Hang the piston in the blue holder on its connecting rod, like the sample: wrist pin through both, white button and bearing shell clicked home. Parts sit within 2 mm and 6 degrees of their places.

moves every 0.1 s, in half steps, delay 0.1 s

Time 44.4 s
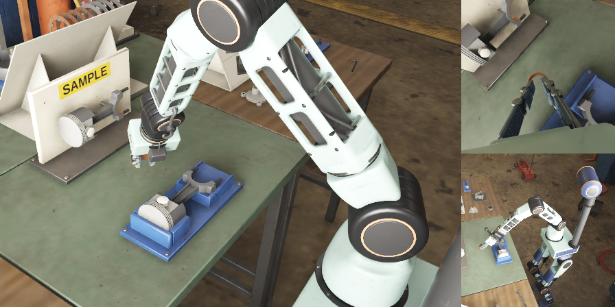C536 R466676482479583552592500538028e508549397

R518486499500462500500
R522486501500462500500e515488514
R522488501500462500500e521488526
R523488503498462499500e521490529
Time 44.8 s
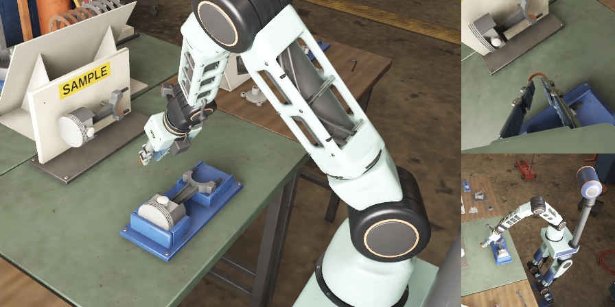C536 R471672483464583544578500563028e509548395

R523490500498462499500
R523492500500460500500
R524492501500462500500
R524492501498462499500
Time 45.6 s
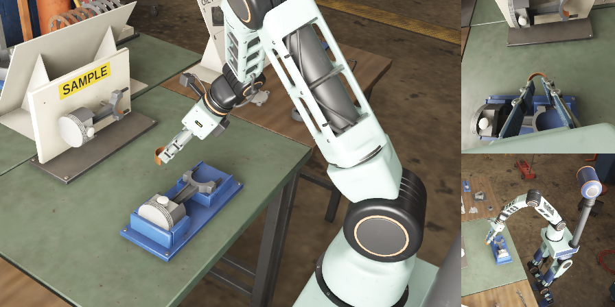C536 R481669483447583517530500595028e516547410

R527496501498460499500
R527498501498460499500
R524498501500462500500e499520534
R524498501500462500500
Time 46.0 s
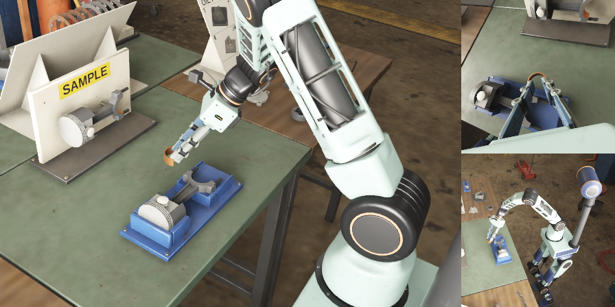C536 R487668483445584501501500600028e517549418

R526500499500462500500
R527502501500462500500
R527500501500460500500
R527502501498460499500
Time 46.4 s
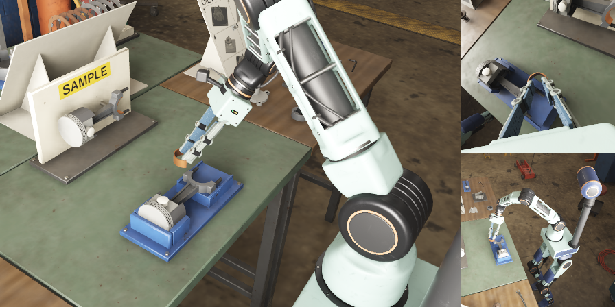C536 R492668483447584485472499596028e518554425

R526504499498462499500
R526506499501462498500
R524506501503462500500
R526508499500462500500
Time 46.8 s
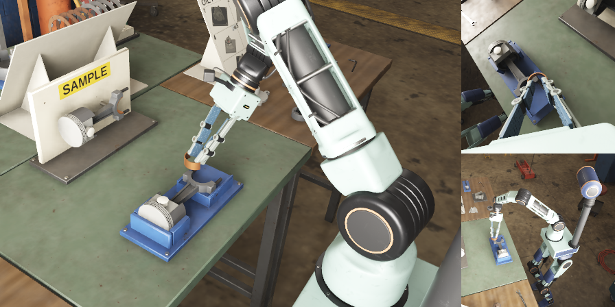C536 R498669483455584471445500584028e519558432

R524510498500462500500e495528524
R520514497500464500500
R512514497500468500500
R510512497500476500500
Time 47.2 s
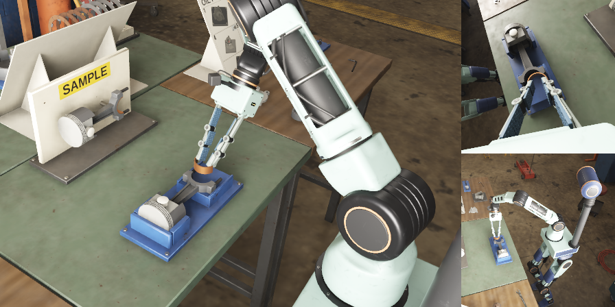C536 R503671482465585460424499565028e518564437

R504510498500484500500
R501506498501490498500
hold
R500500500500500500500
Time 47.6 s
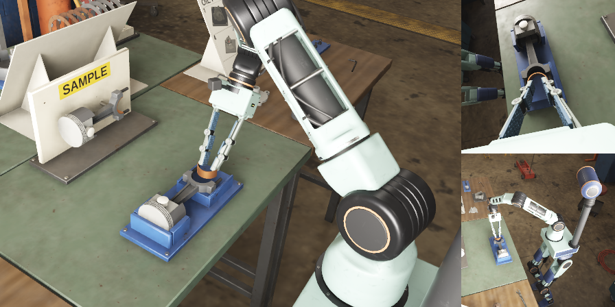C536 R504673482471585455416500554028e517566439

hold
hold
R498502499
R496508492
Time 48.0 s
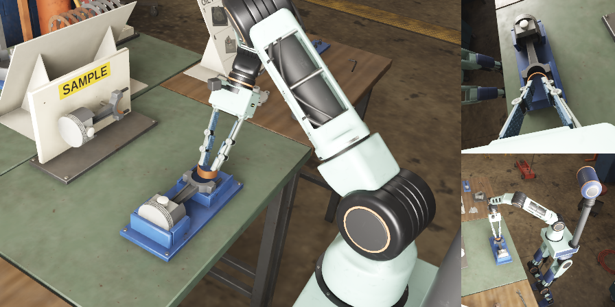C536 R504673482471585455416500554028e517566439

R493516487
R491518486
R493514487
R493508490
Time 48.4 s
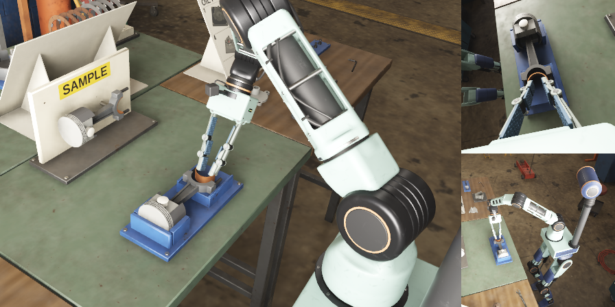C536 R503676480471585455416500554028e516567438

R493504490
R494502491
R495502494
R495500494
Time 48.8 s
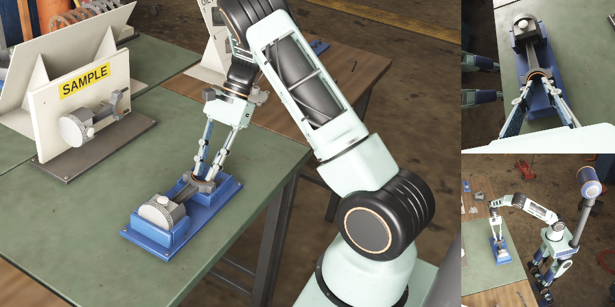C536 R502677477471585455416500554028e515566437

R495500494
R496500492
hold
R500500500
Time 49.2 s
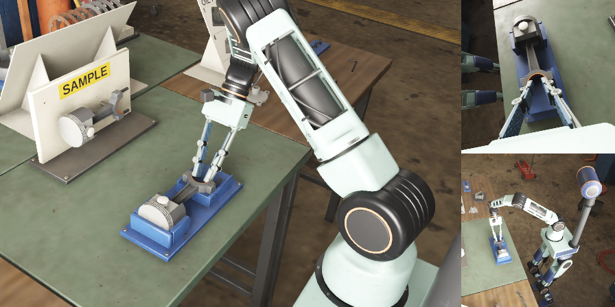C536 R501677476471585455416500554028e515566436

R504500505
R507500510
R511500516
R511500519
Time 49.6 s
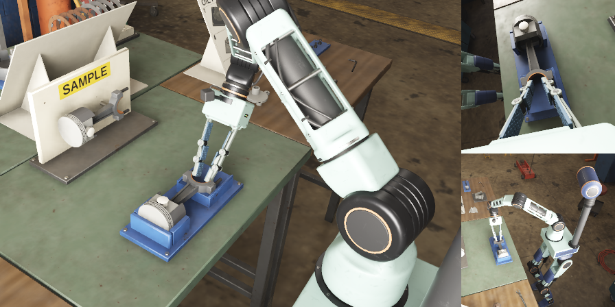C536 R501677477471585455416500554028e515566437

R509500517
R506500509
hold
hold
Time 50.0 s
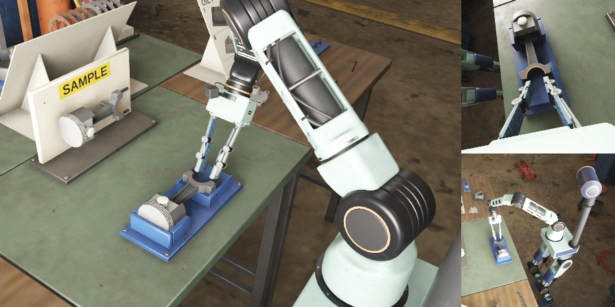C536 R503677480471585455416500554030e516568439

R502484504499500502500
R505462506495500504540e507492500
R509432512492500504540
R509410514490500507540
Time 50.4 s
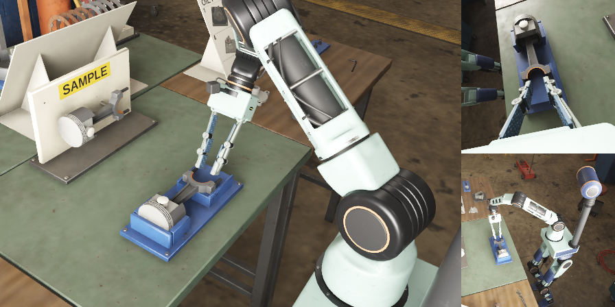C536 R504673481470584454416500554030e517567439

R509406514490500507540
R507418510491500506537
R502442507493500502500
R502464504496500502500
